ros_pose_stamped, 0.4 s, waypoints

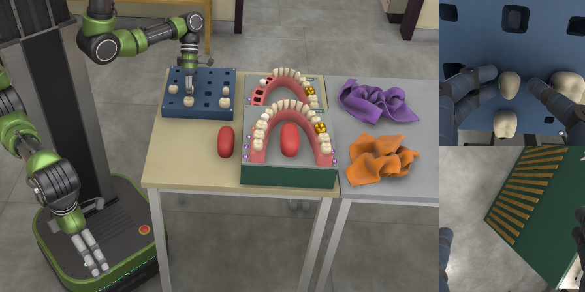R 617 -221 162, 53 0 -85, 85 0 53, 126, tips 0 -75 146, 12 74 147, -12 74 147. L 130 412 51, 0 0 -100, 75 -66 0, 32, tips 0 25 145, 12 -24 146, -12 -23 146. Base. Camera 1276 -369 1153, -55 44 -71, 62 79 1
right_pose: {position: {x: 0.6173, y: -0.2211, z: 0.1620}, orientation: {x: 0.680, y: 0.680, z: 0.194, w: 0.193}}
right_gripper: {position: 0.1261}
right_thumb: {thumb_x: 0.0000, thumb_y: -0.0748, thumb_z: 0.1456}
right_index: {index_x: 0.0115, index_y: 0.0736, index_z: 0.1467}
right_middle: {middle_x: -0.0115, middle_y: 0.0736, middle_z: 0.1467}
left_pose: {position: {x: 0.1302, y: 0.4118, z: 0.0507}, orientation: {x: 0.912, y: 0.411, z: 0.001, w: 0.001}}
left_gripper: {position: 0.0316}
left_thumb: {thumb_x: 0.0000, thumb_y: 0.0251, thumb_z: 0.1451}
left_index: {index_x: 0.0115, index_y: -0.0237, index_z: 0.1464}
left_middle: {middle_x: -0.0115, middle_y: -0.0234, middle_z: 0.1461}
base: {forward: 0.0000, left: 0.0000, turn_left: 0.000}

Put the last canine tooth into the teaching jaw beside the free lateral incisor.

right_pose: {position: {x: 0.6173, y: -0.2210, z: 0.1620}, orientation: {x: 0.680, y: 0.680, z: 0.194, w: 0.192}}
left_pose: {position: {x: 0.1289, y: 0.4116, z: 0.0488}, orientation: {x: 0.912, y: 0.411, z: 0.001, w: 0.001}}
left_gripper: {position: 0.0179}
left_thumb: {thumb_x: 0.0000, thumb_y: 0.0181, thumb_z: 0.1451}
left_index: {index_x: 0.0115, index_y: -0.0152, index_z: 0.1464}
left_middle: {middle_x: -0.0115, middle_y: -0.0165, middle_z: 0.1461}
